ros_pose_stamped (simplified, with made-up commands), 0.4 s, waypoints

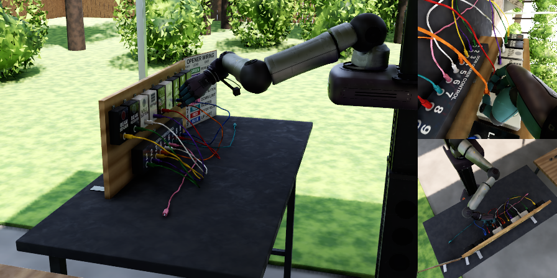R 673 -77 184, 76 1 -65, -1 100 1, 2, tips 18 34 106, 19 57 108, 7 45 63, -10 43 56, -22 42 51. Base. Camera 82 1642 645, 26 -92 -31, -96 -27 0
pose: {position: {x: 0.6726, y: -0.0768, z: 0.1837}, orientation: {x: -0.005, y: 0.909, z: 0.005, w: 0.416}}
gripper: {position: 0.0016}
thumb: {thumb_x: 0.0179, thumb_y: 0.0344, thumb_z: 0.1063}
index: {index_x: 0.0191, index_y: 0.0571, index_z: 0.1081}
middle: {middle_x: 0.0067, middle_y: 0.0450, middle_z: 0.0626}
ring: {ring_x: -0.0104, ring_y: 0.0429, ring_z: 0.0555}
little: {little_x: -0.0220, little_y: 0.0424, little_z: 0.0509}
base: {forward: 0.0000, left: 0.0000, turn_left: 0.000}

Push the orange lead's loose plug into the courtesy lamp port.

pose: {position: {x: 0.6835, y: -0.0766, z: 0.1811}, orientation: {x: -0.013, y: 0.908, z: 0.008, w: 0.418}}
gripper: {position: 0.0000}
thumb: {thumb_x: 0.0189, thumb_y: 0.0424, thumb_z: 0.1023}
index: {index_x: 0.0199, index_y: 0.0491, index_z: 0.1031}
middle: {middle_x: 0.0068, middle_y: 0.0450, middle_z: 0.0615}
ring: {ring_x: -0.0106, ring_y: 0.0431, ring_z: 0.0552}
little: {little_x: -0.0220, little_y: 0.0424, little_z: 0.0499}
